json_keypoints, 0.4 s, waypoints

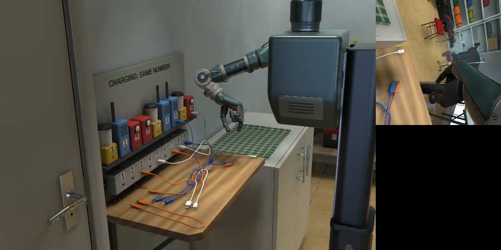R 364 -339 159, -22 42 -88, -89 -46 0, 13, tips 15 27 125, 15 66 126, 6 44 74, -10 40 66, -22 39 60. Base. Camera -146 1043 625, 43 -85 -29, -90 -44 -3
{"arm": {"points": [390.9, -389.9, 264.5, 378.8, -331.6, 159.0, 349.8, -346.8, 159.1], "thumb": [15.3, 27.2, 124.5], "index": [15.4, 66.2, 125.6], "middle": [6.4, 43.7, 74.3], "ring": [-9.5, 39.8, 65.7], "little": [-21.6, 38.9, 59.6]}, "base": [0.0, 0.0, 0.000]}

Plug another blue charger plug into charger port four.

{"arm": {"points": [408.4, -373.8, 254.2, 370.1, -327.7, 148.9, 351.3, -354.3, 149.2], "thumb": [16.3, 26.8, 124.5], "index": [15.3, 66.6, 125.5], "middle": [6.4, 43.7, 74.4], "ring": [-9.6, 40.0, 64.8], "little": [-21.5, 38.9, 59.6]}, "base": [0.3, 0.0, 0.001]}
